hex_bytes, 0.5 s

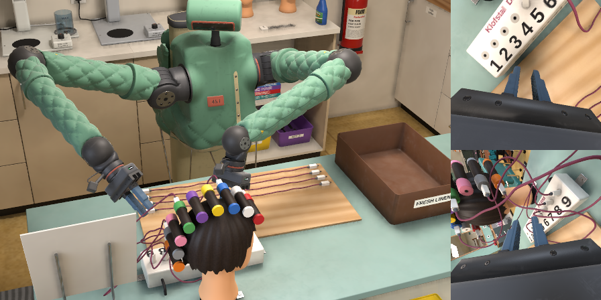R -213 1014 1357, 66 56 -50, -55 82 18, 23. L 9 1105 1478, -13 92 -37, -74 15 65, 23. Base. Camera 1210, 0 52 85, 100 0 0

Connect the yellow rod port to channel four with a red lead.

59E9295CE462A4F96FCB246E7FC6AB7C1408A76CB2800800800
